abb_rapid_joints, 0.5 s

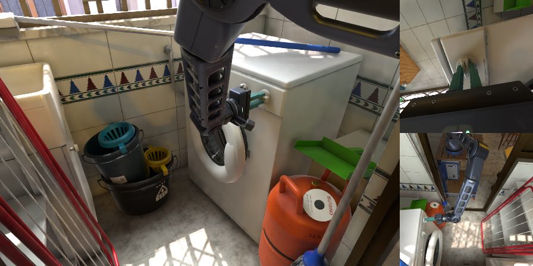R joints -25 76 -30 82 -69 68 58, 967 -221 766, 15 -99 0, -1 0 -100, 15. Camera 377 308 1123, 75 -38 -54, -46 -89 -2
MoveAbsJ [-25.4,75.8,-30.4,81.6,-68.6,67.7,58.0], vmax, fine, tool0;
g_MoveTo 14.8;

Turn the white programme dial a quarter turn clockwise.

MoveAbsJ [-25.4,75.9,-30.4,81.4,-68.5,67.7,58.5], vmax, fine, tool0;
g_MoveTo 34.8;
